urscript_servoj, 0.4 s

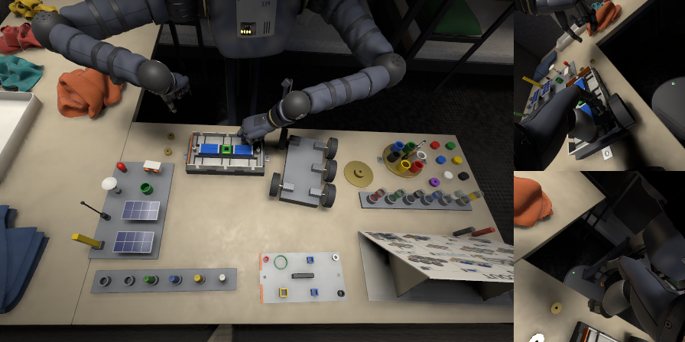R joints 78 74 -80 129 121 -105 -109, 271 -290 133, 0 0 -100, -98 19 0, 43, tips 15 18 124, 24 76 125, 7 76 125, -10 40 66, -21 39 59. L joints 76 24 -88 103 97 -57 -29, 402 -54 66, -5 1 -100, 22 98 0, 24, tips 15 -28 124, 24 -67 125, 7 -67 125, -10 -43 56, -22 -42 51. Torso joints 702. Base. Camera 864 -182 744, -44 15 -89, 20 98 6
servoj([1.3679, 1.2885, -1.3945, 2.2435, 2.1199, -1.8396, -1.9102]) # right
rq_move(141) # right
set_thumb([0.015, 0.018, 0.124]) # right
set_index([0.024, 0.076, 0.125]) # right
set_middle([0.007, 0.076, 0.125]) # right
set_ring([-0.010, 0.040, 0.066]) # right
set_little([-0.021, 0.039, 0.059]) # right
servoj([1.3350, 0.4250, -1.5425, 1.8014, 1.6898, -0.9907, -0.5062]) # left
rq_move(191) # left
set_thumb([0.015, -0.028, 0.124]) # left
set_index([0.024, -0.067, 0.125]) # left
set_middle([0.007, -0.067, 0.125]) # left
set_ring([-0.010, -0.043, 0.056]) # left
set_little([-0.022, -0.042, 0.051]) # left
set_torso([0.702])
set_base([0.000, 0.000, 0.0000])

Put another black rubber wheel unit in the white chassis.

servoj([1.3682, 1.2874, -1.3944, 2.2439, 2.1204, -1.8394, -1.9085]) # right
rq_move(140) # right
set_little([-0.021, 0.039, 0.060]) # right
servoj([1.3975, 0.4702, -1.4927, 1.8243, 1.7099, -1.0222, -0.4048]) # left
rq_move(175) # left
set_thumb([0.015, -0.023, 0.124]) # left
set_index([0.024, -0.071, 0.125]) # left
set_middle([0.006, -0.071, 0.125]) # left
set_ring([-0.010, -0.040, 0.062]) # left
set_little([-0.021, -0.039, 0.057]) # left
set_base([0.000, 0.000, -0.0001])
